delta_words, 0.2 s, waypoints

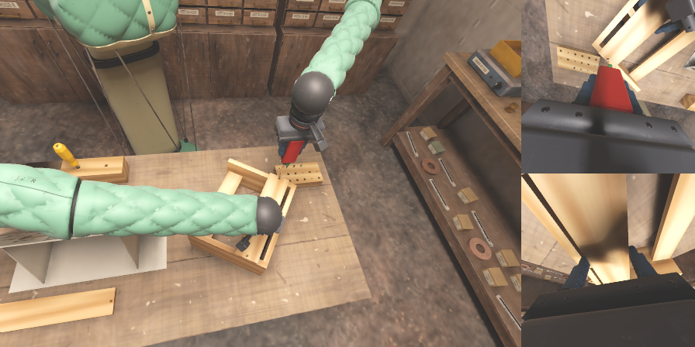R 101 722 275, 13 94 33, -93 0 37, 69. L 158 564 421, 0 100 1, -98 0 -20, 42. Base. Camera 868, 11 85 51, 99 -13 0

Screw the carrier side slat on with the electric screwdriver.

R left 1 down 9 tipaway 0 close 10 L right 1 down 16 tipaway 0 close 10 B500500500
